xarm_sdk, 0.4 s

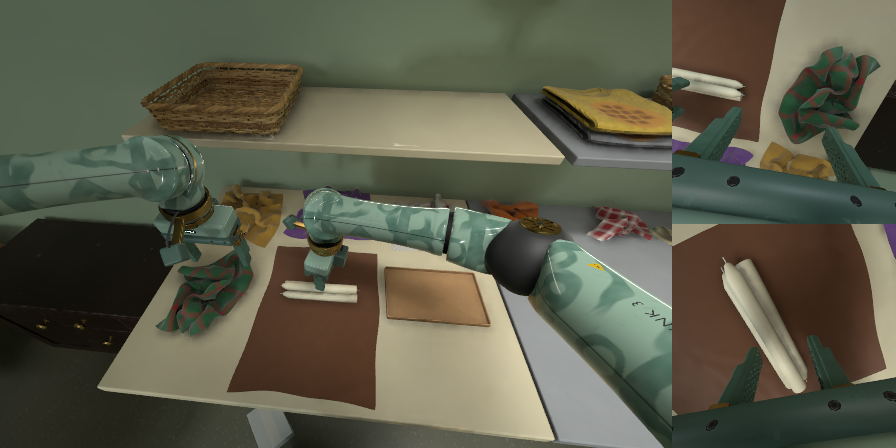R 472 67 887, 6 5 -100, 97 -22 5, 51. L 414 255 1007, 7 0 -100, 1 100 0, 89. Base. Head 6 46. Camera 136 8 1406, 69 7 -72, 10 -100 0
right.set_servo_cartesian([471.9, 67.3, 887.4, 177.4, -3.3, 77.3])
right.set_gripper_position(395)
left.set_servo_cartesian([414.3, 254.7, 1007.5, -180.0, 4.2, 179.7])
left.set_gripper_position(689)
base.move(0.0, 0.0, 0.0)
head.move(5.6, 45.8)

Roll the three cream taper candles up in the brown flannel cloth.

right.set_servo_cartesian([494.2, 53.3, 887.4, 175.8, -7.6, 62.5])
right.set_gripper_position(364)
left.set_servo_cartesian([454.4, 230.7, 985.5, -180.1, 8.3, 179.7])
left.set_gripper_position(604)
